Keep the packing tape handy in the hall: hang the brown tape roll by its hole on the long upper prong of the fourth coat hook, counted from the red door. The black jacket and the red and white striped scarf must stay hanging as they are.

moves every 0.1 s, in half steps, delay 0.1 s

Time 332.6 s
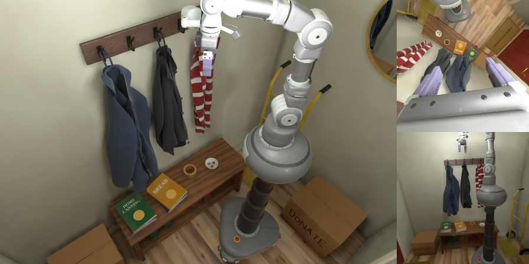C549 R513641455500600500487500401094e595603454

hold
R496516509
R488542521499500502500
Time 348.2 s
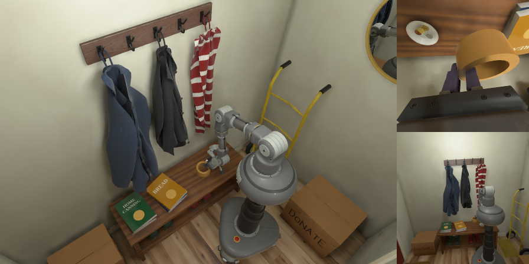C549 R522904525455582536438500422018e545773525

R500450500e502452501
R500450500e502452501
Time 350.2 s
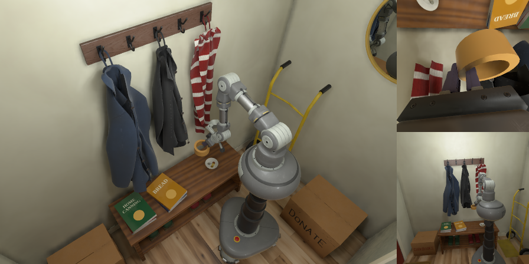C549 R518845530455582536438500422018e545717526

R493352514
R493352514
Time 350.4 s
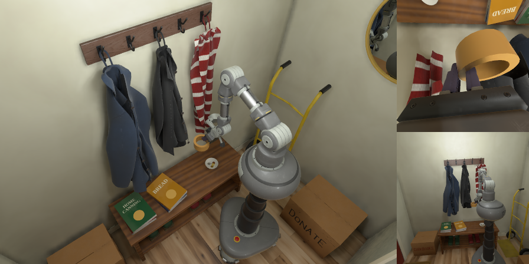C549 R517833531455582536438500422018e547704523

R493350514
R493350514503500504500
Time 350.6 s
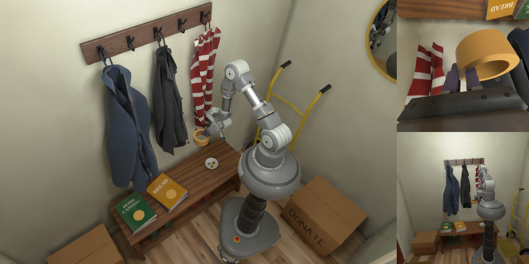C549 R516821532455582536438500422018e551692518

R496350513504502506500
R498350513507502508500
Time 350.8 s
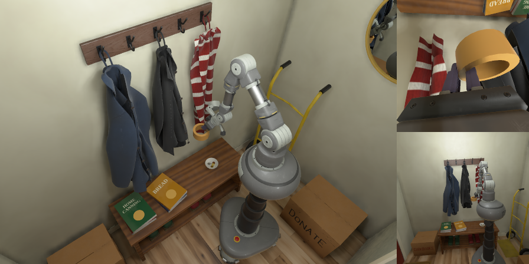C549 R516808533454581536438500422018e556680512

R497350514510504512500
R498348513514504513500
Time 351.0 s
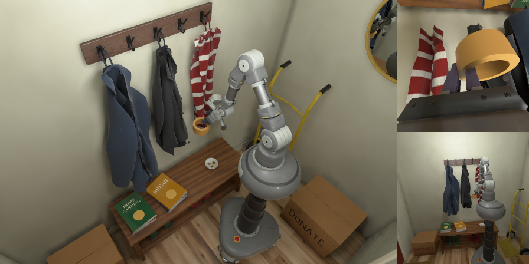C549 R516796534453580538437500422018e563670504

R497348512516504517500
R499346511519504520500
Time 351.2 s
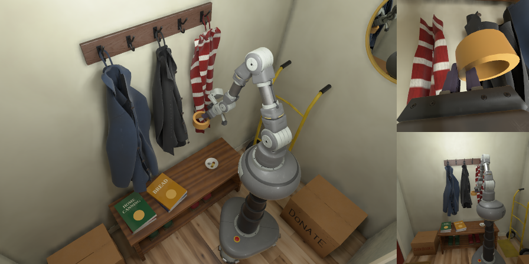C549 R515784535450576541436500423018e569662496

R501346512520506523500
R502346510522506524500
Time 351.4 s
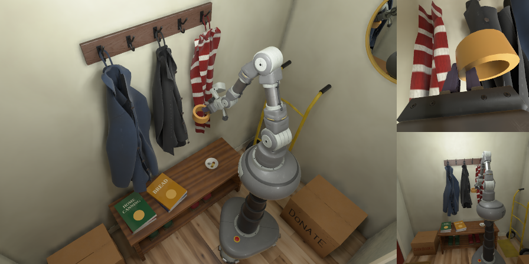C549 R515771536447571546435501424018e576655487

R502344510523506525500
R503344508525506526500
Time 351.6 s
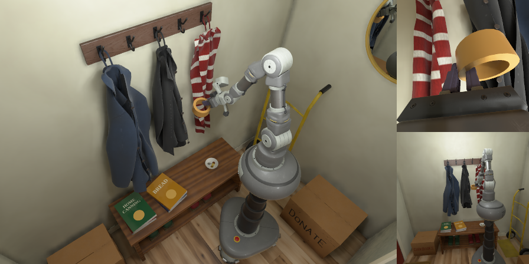C549 R516755537442562552433501425018e585649473

R505344507527506527500
R508344506526508528500
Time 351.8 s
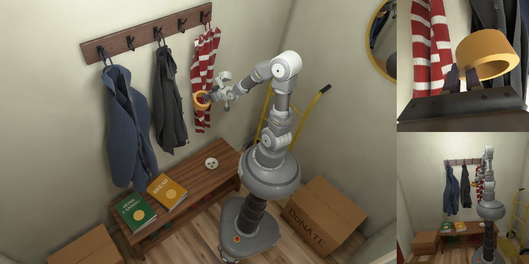C549 R516745538440556556432501426018e588648468

R509342504528508529500
R510342503526508528500e548502394
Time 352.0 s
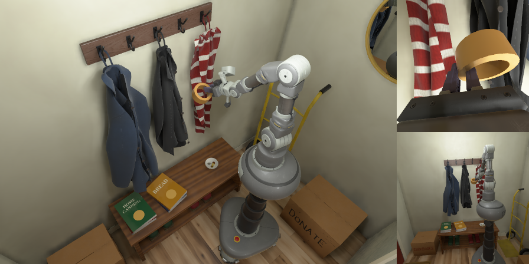C549 R516733538437547562431502428018e593647459

R510342503527506527500
R511342501525506526500
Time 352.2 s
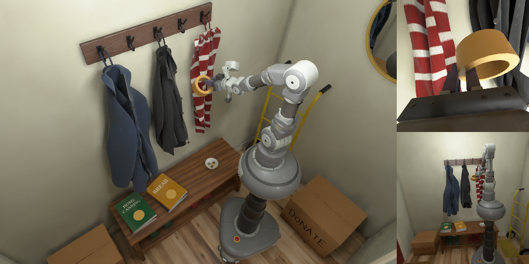C549 R517720538435537566429501430018e597646450

R511342501525506526500
R511342501523506525500
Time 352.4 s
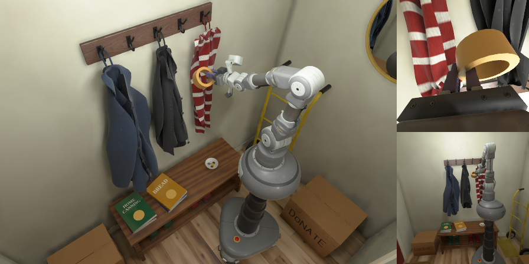C549 R518707538434528570428502431018e601647442

R511344501521506521500
R507344504519506520500
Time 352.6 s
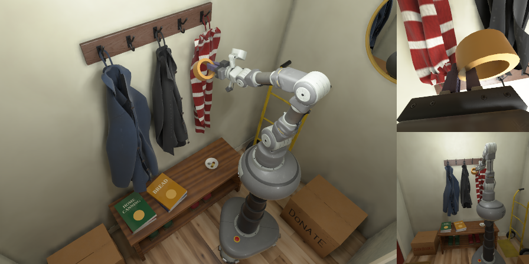C549 R519691539433516573426501432018e606649434

R505346507516504517500
R499352515513504515500
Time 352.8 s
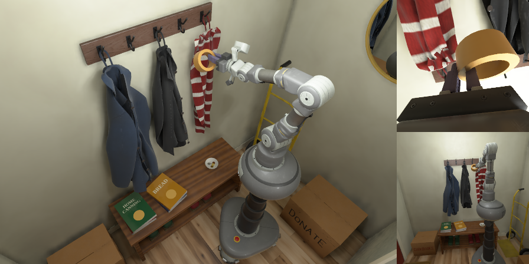C549 R520678539434510574425500434018e608650431

R490360524510502512500
R481384533507502508500
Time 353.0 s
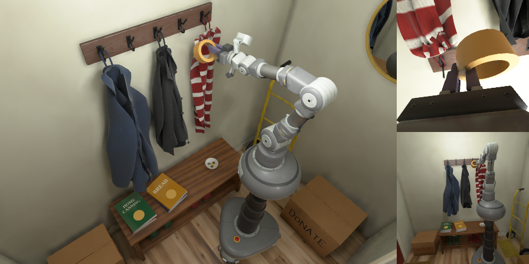C549 R519669540434506575425500434018e609650430

R476412535
R482446527
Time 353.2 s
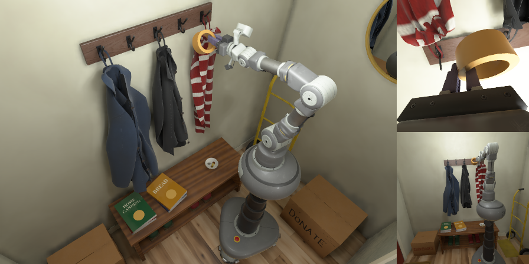C549 R518660543434504575425500434018e609650432

R490474515
hold
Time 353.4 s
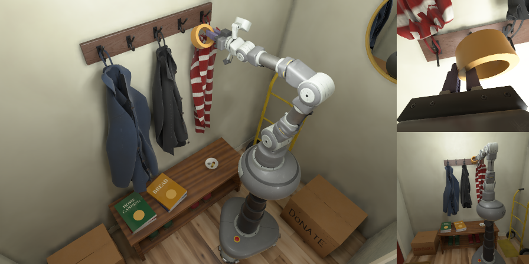C549 R516655545434503575424500434018e608649435

hold
hold
